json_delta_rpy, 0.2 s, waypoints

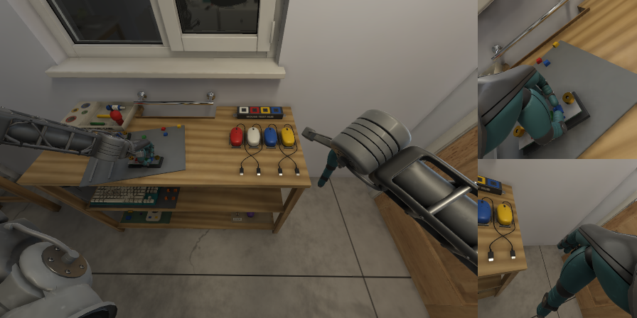R 578 40 236, 0 0 -100, 100 0 0, 96, tips 15 -12 123, 21 106 124, 4 106 125, -13 107 122. L 316 623 28, 0 -3 -100, -78 -63 2, 4, tips 18 -33 107, 18 -58 108, 7 -44 63, -10 -42 56. Camera 216 49 625, 46 40 -80, 66 -76 0

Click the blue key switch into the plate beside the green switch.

{"right": {"position": {"x": 0.0, "y": -0.2, "z": 0.0}}, "left": {"position": {"x": 0.0, "y": -0.1, "z": 0.2}, "grip": 0.00, "thumb": {"thumb_x": -0.2, "thumb_y": -3.9, "thumb_z": -2.3}, "index": {"index_x": 1.1, "index_y": 5.3, "index_z": -2.3}, "middle": {"middle_x": 0.0, "middle_y": 0.0, "middle_z": -0.1}, "ring": {"ring_x": 0.0, "ring_y": 0.4, "ring_z": 0.2}}}
